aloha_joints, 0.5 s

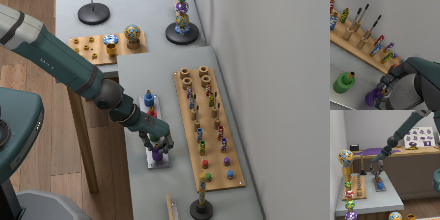R joints -7 8 127 8 0, 529 76 43, 0 0 -100, 99 13 0, 14, tips 15 32 124, 24 62 125, 6 62 125. Torso joints 491. Base. Camera 835 -831 1210, -20 65 -73, 96 27 -2
[-0.130, 0.139, 2.217, 0.137, -0.001, 0.15, 0.015, 0.032, 0.124, 0.024, 0.062, 0.125, 0.006, 0.062, 0.125, 0.491, 0.000, 0.000, 0.000]

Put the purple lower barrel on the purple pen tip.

[-0.193, 0.083, 2.133, 0.275, 0.000, 0.22, 0.015, 0.029, 0.124, 0.024, 0.065, 0.125, 0.007, 0.065, 0.125, 0.491, 0.000, 0.000, 0.000]
